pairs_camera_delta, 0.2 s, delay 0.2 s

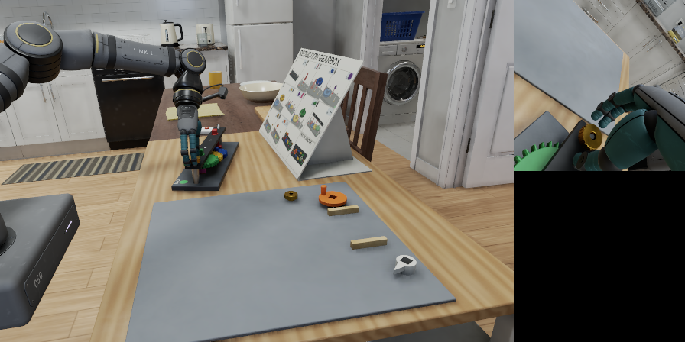R -142 -32 830, 4 92 38, -5 39 -92, 42, tips 13 12 105, 20 67 105, 6 67 106. Base. Camera 363, -4 -92 -39

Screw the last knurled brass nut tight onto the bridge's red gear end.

position x=+45 y=-16 z=-27 rotation rx=-0.7 ry=-14.5 rz=-6.1 grip=+1 thumb thumb_x=+0 thumb_y=+0 thumb_z=+0 index index_x=+0 index_y=+0 index_z=+0 middle middle_x=+0 middle_y=+0 middle_z=+0
